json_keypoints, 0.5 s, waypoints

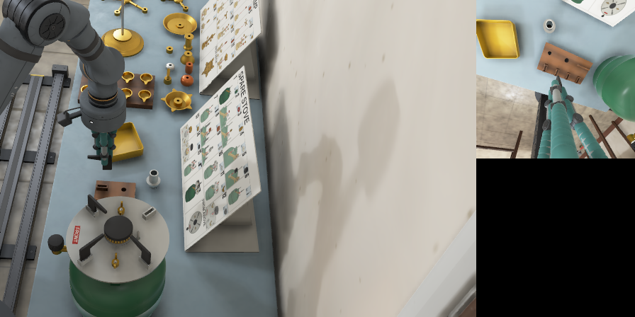R 447 219 184, 0 0 -100, 91 -42 0, 10. Camera 568 -783 1391, 13 64 -76, 99 -3 15
{"arm": {"points": [446.6, 219.1, 303.7, 433.6, 224.9, 183.7, 460.6, 212.5, 183.8]}}

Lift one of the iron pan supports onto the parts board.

{"arm": {"points": [434.1, 246.7, 222.7, 426.1, 252.6, 102.7, 443.3, 242.2, 102.7]}}
